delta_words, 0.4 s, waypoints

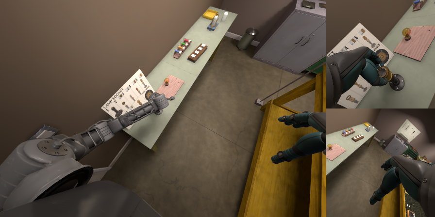R 300 280 49, 0 100 0, 57 0 82, 96, tips 15 -12 123, 21 106 124, 4 106 125, -13 107 122. L -47 730 395, 2 100 1, 50 0 -87, 39, tips 15 -16 124, 24 -70 126, 7 -69 125, -10 -42 56. Base. Camera 1747, 0 91 43, 100 0 0

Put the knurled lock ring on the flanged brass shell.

R down 1 L right 1 down 5 close 15t501484497i499508498m500507497r500500501 B500500500
